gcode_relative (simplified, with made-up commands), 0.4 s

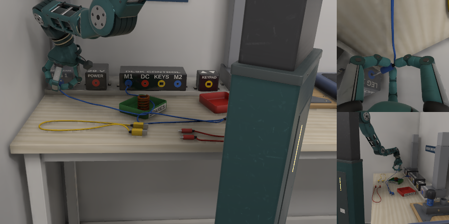R 561 -112 825, 23 13 -96, 45 86 23, 13, tips 0 -15 136, 12 7 135, -14 8 136. Base. Camera -235 637 1189, 43 -82 -38, -87 -48 4

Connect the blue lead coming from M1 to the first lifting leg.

G91 G1 X10.4 Y2.2 Z-8.3 A0.1 B1.8 C0.0 S0.0
M100 (index) 1.1 0.8 1.3
M100 (middle) -1.4 0.9 1.5
